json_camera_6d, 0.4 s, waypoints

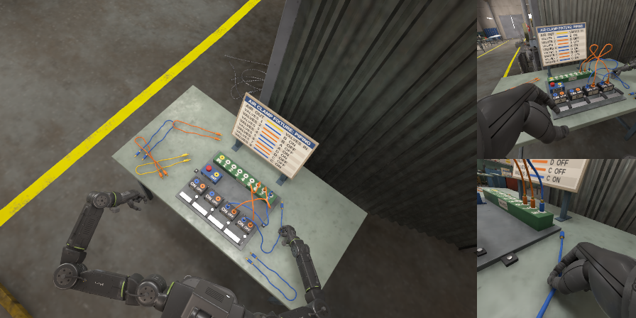R 227 395 1672, -56 19 80, 32 -85 42, 0, tips 14 35 103, 14 44 104, 5 37 60, -8 34 54, -18 33 49. L -433 209 1372, 39 65 65, -55 73 -40, 14, tips 12 -21 104, 13 -58 105, 5 -36 62, -9 -34 55, -18 -33 50. Base. Camera 1652, 10 -42 -90
{"right": {"position": [0.227, 0.395, 1.672], "rotation": [-0.764, -0.493, -0.417, 0.317, -0.849, 0.423], "gripper": 0.000, "thumb": [0.014, 0.035, 0.103], "index": [0.014, 0.044, 0.104], "middle": [0.005, 0.037, 0.060], "ring": [-0.008, 0.034, 0.054], "little": [-0.018, 0.033, 0.049]}, "left": {"position": [-0.433, 0.209, 1.372], "rotation": [0.736, 0.202, -0.646, -0.550, 0.734, -0.398], "gripper": 0.014, "thumb": [0.012, -0.021, 0.104], "index": [0.013, -0.058, 0.105], "middle": [0.005, -0.036, 0.062], "ring": [-0.009, -0.034, 0.055], "little": [-0.018, -0.033, 0.050]}, "base": [0.000, 0.000, 0.000]}

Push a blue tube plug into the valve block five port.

{"right": {"position": [0.264, 0.434, 1.658], "rotation": [-0.774, -0.485, -0.408, 0.310, -0.851, 0.423], "gripper": 0.000, "thumb": [0.012, 0.031, 0.104], "index": [0.013, 0.048, 0.105], "middle": [0.005, 0.037, 0.062], "ring": [-0.008, 0.034, 0.055], "little": [-0.018, 0.032, 0.050]}, "left": {"position": [-0.434, 0.209, 1.372], "rotation": [0.742, 0.209, -0.637, -0.550, 0.734, -0.399], "gripper": 0.014, "thumb": [0.012, -0.021, 0.104], "index": [0.013, -0.057, 0.105], "middle": [0.005, -0.036, 0.061], "ring": [-0.009, -0.034, 0.054], "little": [-0.018, -0.033, 0.050]}, "base": [0.000, 0.000, 0.000]}
